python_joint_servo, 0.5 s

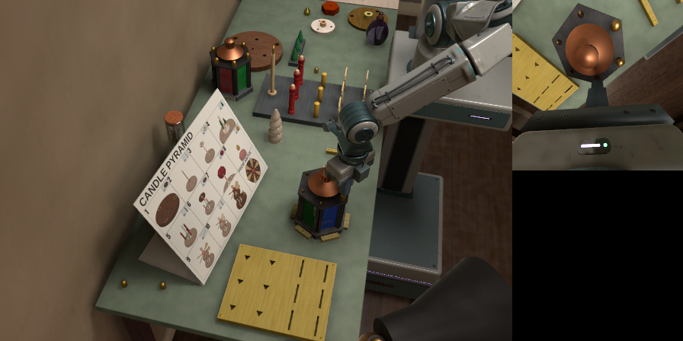R joints -19 54 -60 105 56 57 62, 526 -195 171, 0 0 -100, -79 62 0, 0. Torso joints 610. Base. Camera 1329 -210 1145, -63 -16 -76, -24 97 0
arm.servo_j([-0.323, 0.945, -1.040, 1.826, 0.980, 0.994, 1.089])
arm.gripper.move(0.000)
torso.move(0.610)
base.move(0.000, 0.000, 0.000)

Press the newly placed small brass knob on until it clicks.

arm.servo_j([-0.314, 0.957, -1.024, 1.828, 0.993, 0.979, 1.081])
